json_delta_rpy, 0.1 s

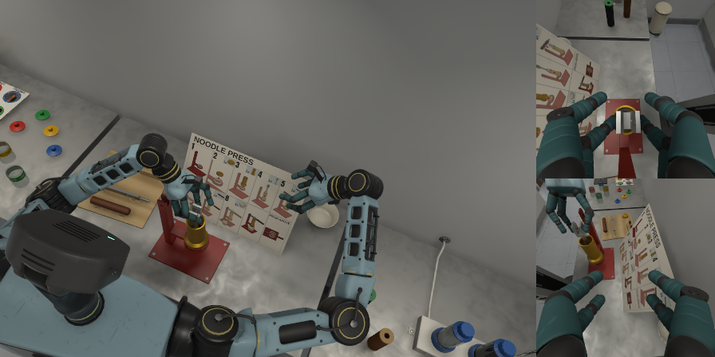R 504 -333 380, 18 69 -71, 97 -26 0, 58, tips 19 -37 131, 19 37 131, -19 38 131, -19 -37 131. L 414 -96 305, -15 -58 -80, -98 20 4, 48, tips 19 32 131, 19 -32 131, -19 -17 131, -19 22 133. Base. Camera -96 -274 1281, 57 1 -82, 21 -97 13

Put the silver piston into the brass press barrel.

{"left": {"position": {"x": 0.0, "y": -0.6, "z": -2.1}}}
